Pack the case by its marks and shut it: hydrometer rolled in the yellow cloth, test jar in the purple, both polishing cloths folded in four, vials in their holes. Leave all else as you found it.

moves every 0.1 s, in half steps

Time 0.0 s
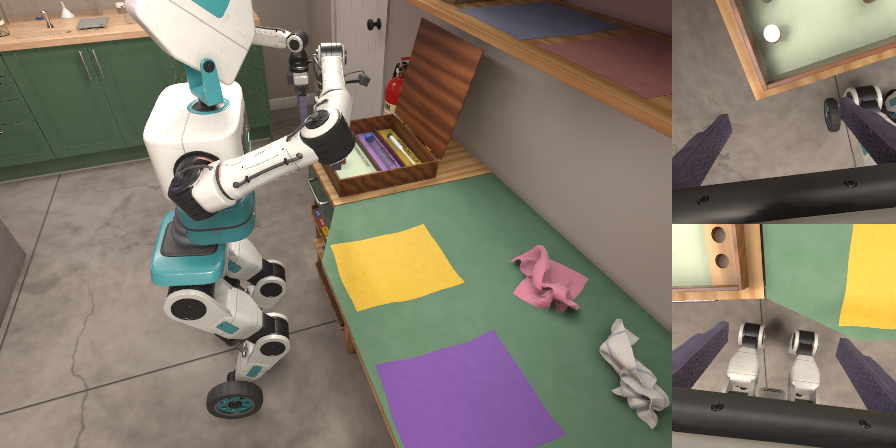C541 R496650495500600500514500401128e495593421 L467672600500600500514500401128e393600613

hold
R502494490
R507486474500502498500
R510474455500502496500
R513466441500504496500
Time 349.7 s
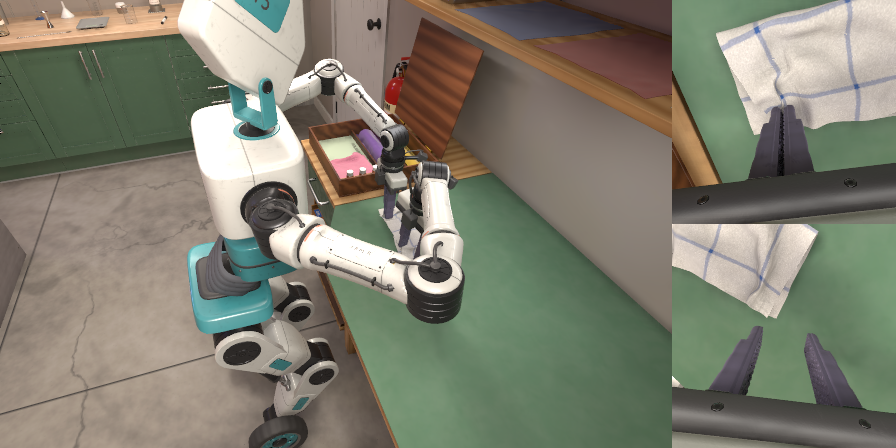C541 R546687436495599515551515415050e536621352 L538702492501600498523498403010e493616551

L498506510502500500517
L498506508
L498506510500500502519
L496506510
L496504510500500500507
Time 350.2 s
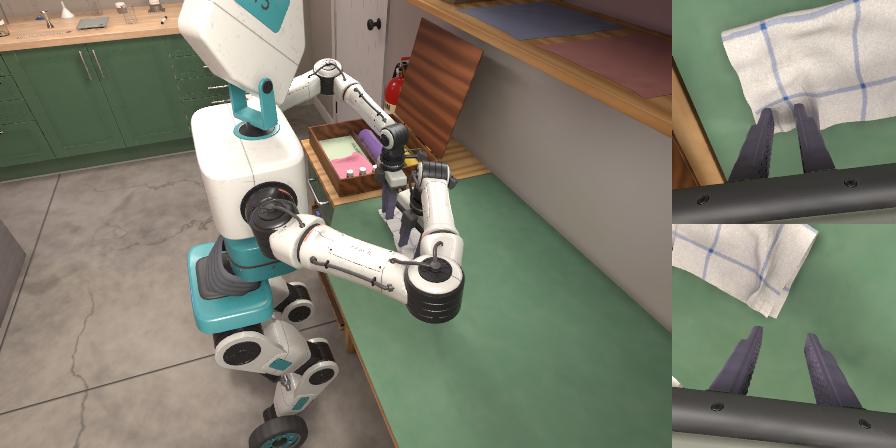C541 R546687436495599515551515415050e536621352 L538702493500600498523498403031e493616552

L496506510
L498506510
hold
hold
hold
L500492502
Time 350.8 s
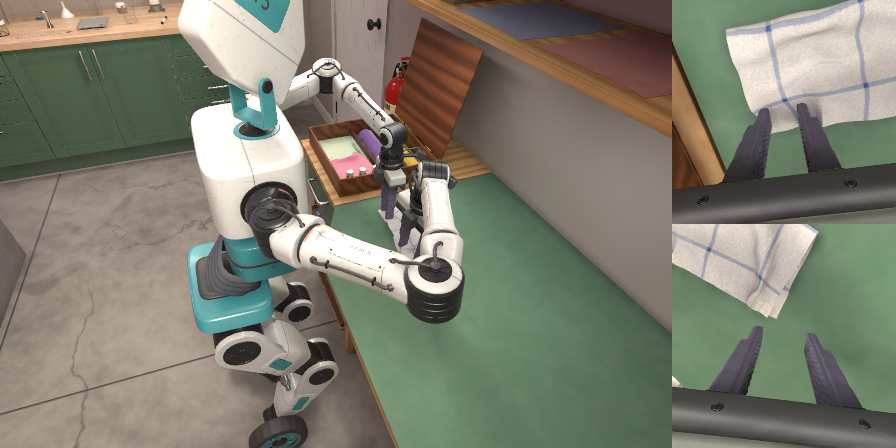C541 R546687436495599515551515415050e536621352 L538702495501600498523498403031e492616553

L500480504502500502503
L506466506
L512460507500498500508
L525466519498492500500
L533476526496488498510
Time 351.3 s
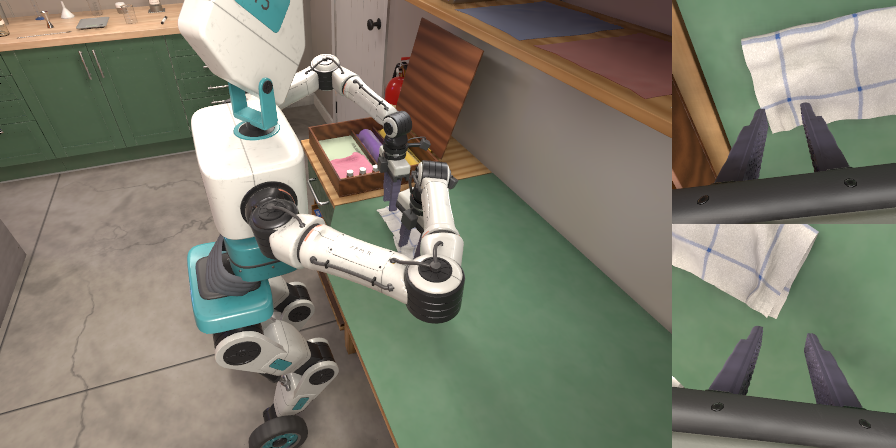C541 R546687436495599515551515415050e536621352 L541694497500600498526498403040e491613553

L529486523496490498500
L519492515498494500500
L508496506500496500500
hold
L500500500
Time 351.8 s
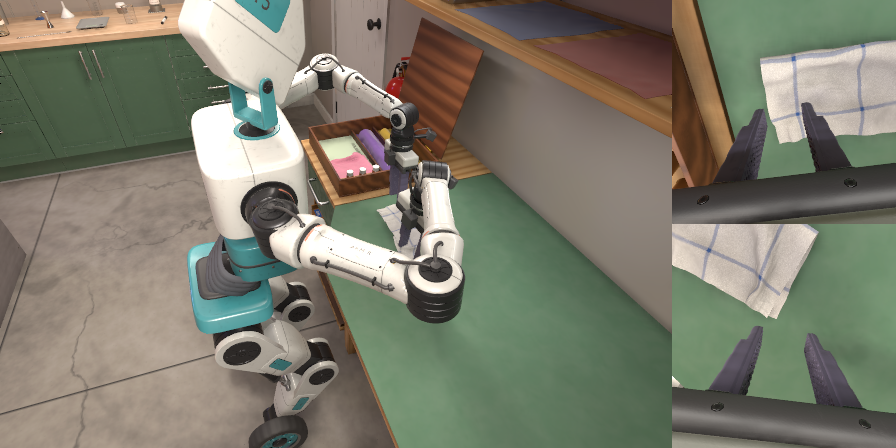C541 R546687436495599515551515415050e536621352 L545692501501600496532496405042e490613554

hold
hold
L500508500
L500516500500500500503
L500524502
L500530502e504508498
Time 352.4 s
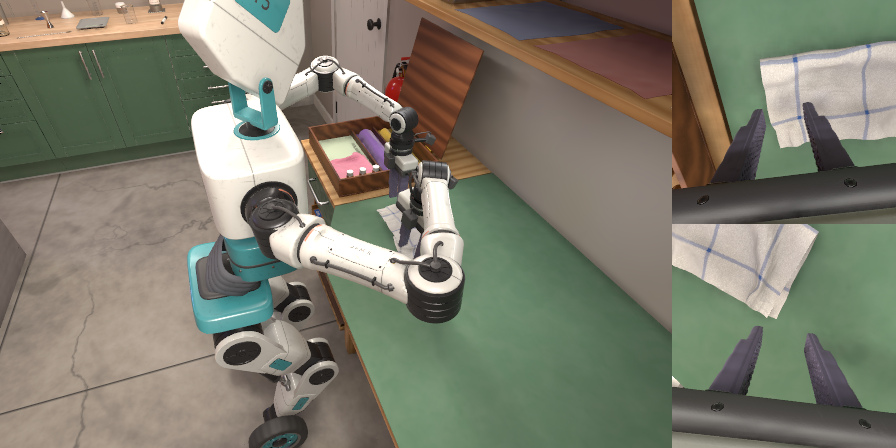C541 R546687436495599515551515415050e536621352 L545695501501600496532496405045e490614554

L500532500502502500500
L500530500
L500524500
L502514502
L500506500
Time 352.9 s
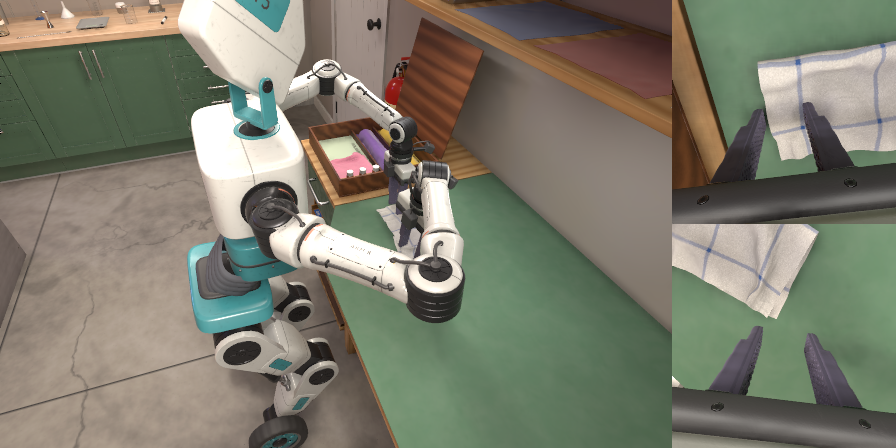C541 R546687436495599515551515415050e536621352 L545702501501600497531497405045e492617553

hold
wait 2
L500502500
L500506500
L500510500
L500510500
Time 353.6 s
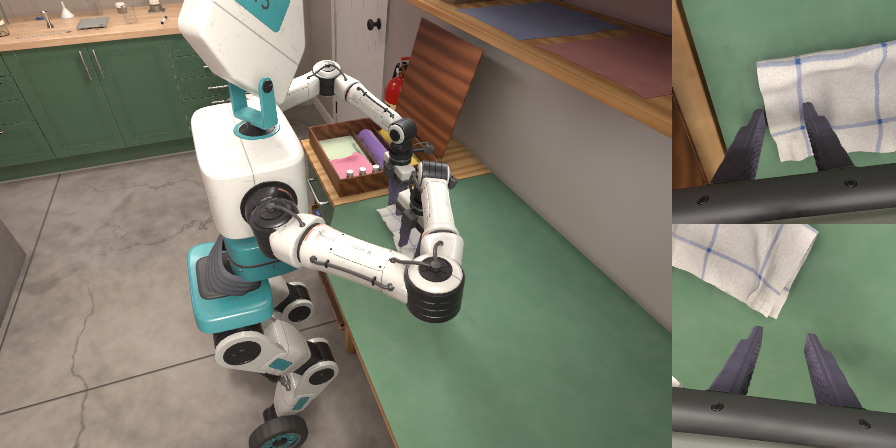C541 R546687436495599515551515415050e536621352 L545702501501600497531497405045e492618554

hold
hold
L500508500500500502496
hold
L500506500
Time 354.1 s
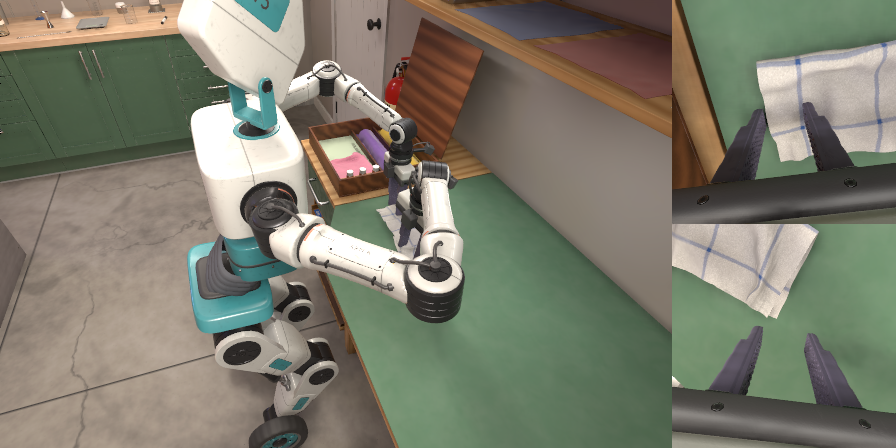C541 R546687436495599515551515415050e536621352 L545702501501600497531497405045e492618553

hold
hold
hold
L500506502502500500495
L500508500
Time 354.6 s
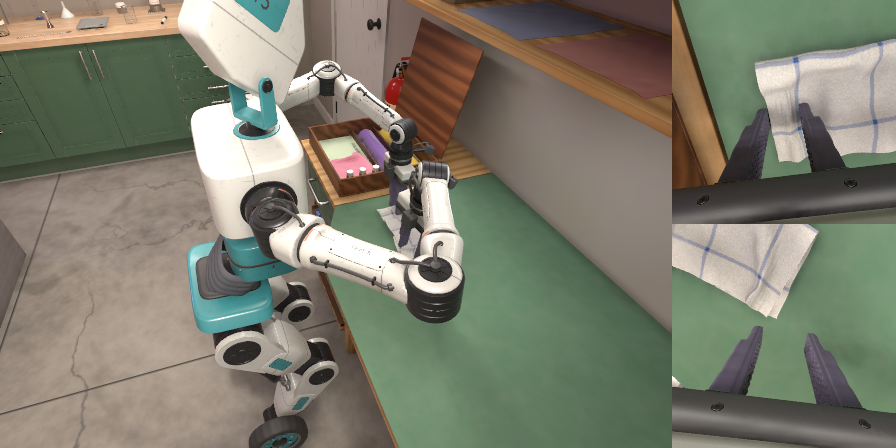C541 R546687436495599515551515415050e536621352 L545702501501600497531497405036e492618553

L500508498502500500494
L502506498
L500508498502500502495
L502508496
L500508496500500502495
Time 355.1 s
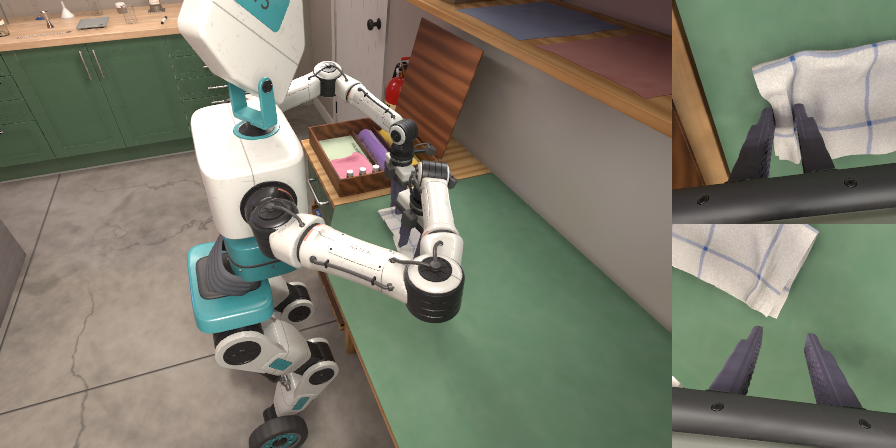C541 R546687436495599515551515415050e536621352 L546702499501600497531497405020e492618552

L502508496
L500508498500498500495
L500508496
L500508496502500500495
L502508496
